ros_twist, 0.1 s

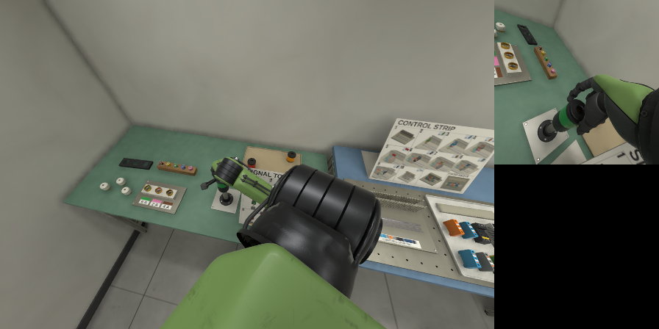R 402 -275 213, 0 0 -100, 87 -49 0, 21, tips -8 21 124, 37 71 126, 6 45 69, -10 41 62. Base. Head -52 54. Camera 95 -58 814, 36 -46 -81, -79 -61 0

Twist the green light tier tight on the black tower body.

twist: {linear: {x: 0.000, y: 0.000, z: 0.000}, angular: {x: 0.00, y: 0.00, z: 0.00}}
gripper: {position: 0.001}
thumb: {thumb_x: 0.038, thumb_y: 0.047, thumb_z: -0.001}
index: {index_x: -0.031, index_y: -0.049, index_z: -0.011}
middle: {middle_x: 0.000, middle_y: 0.000, middle_z: 0.000}
ring: {ring_x: 0.000, ring_y: 0.000, ring_z: 0.000}
cmd_vel: {linear: {x: 0.000, y: 0.000}, angular: {z: 0.00}}
head: {pan: 0.00, tilt: 0.00}
